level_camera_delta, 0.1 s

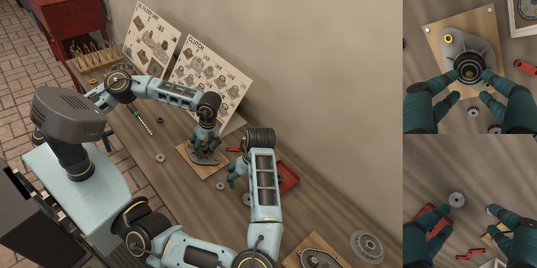R 174 710 401, 0 100 0, -99 0 14, 55, tips 18 -36 131, 19 35 131, -19 35 131, -19 -35 131. L 52 765 582, 0 100 0, 93 0 36, 30, tips 19 23 131, 19 -23 131, -19 -23 131, -19 23 131. Base. Camera 850, 4 76 65, 100 -5 0

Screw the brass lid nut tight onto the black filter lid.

R500500500500500500500t500500500i500500500m500501500r500500500 L509499508500422500499t500500500i500500500m500501500r500499500 B500500500
